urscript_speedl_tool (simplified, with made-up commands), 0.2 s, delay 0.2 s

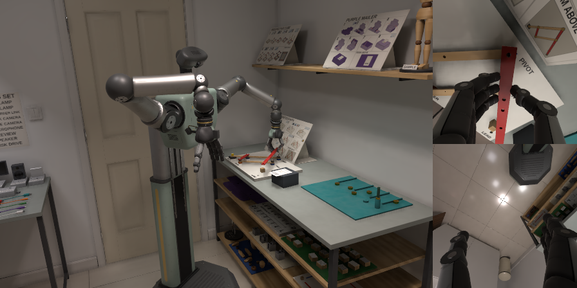R -58 426 1269, 0 100 -1, 52 1 85, 126, tips 0 -75 145, 23 74 147, 0 74 147, -23 74 147. L 360 690 2247, -3 100 1, 91 4 -40, 16, tips 0 18 144, 23 -16 146, 0 -16 146, -23 -17 146. Base. Camera 800, -1 27 96, 100 5 0

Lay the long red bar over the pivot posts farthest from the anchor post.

right: speedl(in_tool([0.000, 0.000, 0.000, 0.00, 0.00, 0.00]), a=5)
right: rq_move(0)
right: set_thumb([0.000, 0.000, 0.000])
right: set_index([0.000, 0.000, 0.000])
right: set_middle([0.000, 0.000, 0.000])
right: set_ring([0.000, 0.000, 0.000])
left: speedl(in_tool([-0.001, 0.002, 0.071, 0.01, 0.00, 0.11]), a=5)
left: rq_move(252)
left: set_thumb([0.000, 0.000, 0.000])
left: set_index([0.000, 0.000, 0.000])
left: set_middle([0.000, 0.000, 0.000])
left: set_ring([0.000, 0.000, 0.000])
set_base([0.000, 0.000, 0.00])
